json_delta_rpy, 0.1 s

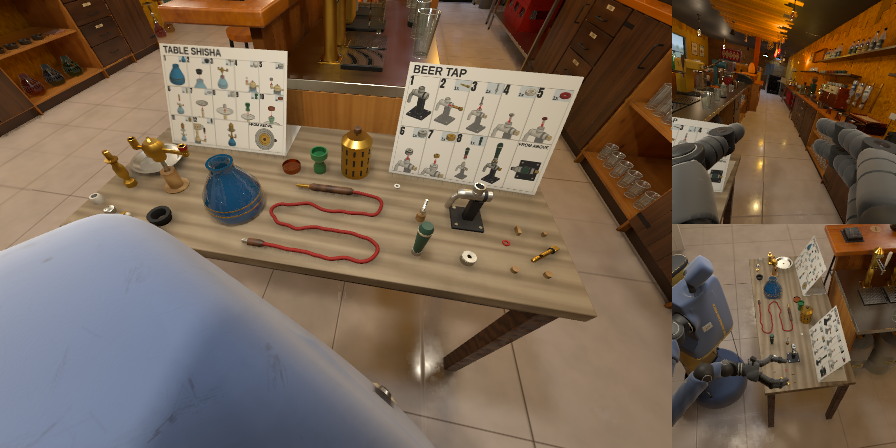R 772 -176 485, 85 52 -7, 53 -84 14, 93, tips 0 -64 177, 15 52 178, -15 52 178. Head 51 51. Camera 102 53 530, 39 50 -78, 78 -63 -1

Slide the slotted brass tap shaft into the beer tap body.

{"arm": {"grip": 0.49, "thumb": {"thumb_x": 0.0, "thumb_y": 3.0, "thumb_z": 0.0}, "index": {"index_x": 0.0, "index_y": -3.7, "index_z": -5.7}, "middle": {"middle_x": 0.0, "middle_y": -3.7, "middle_z": -5.7}}}
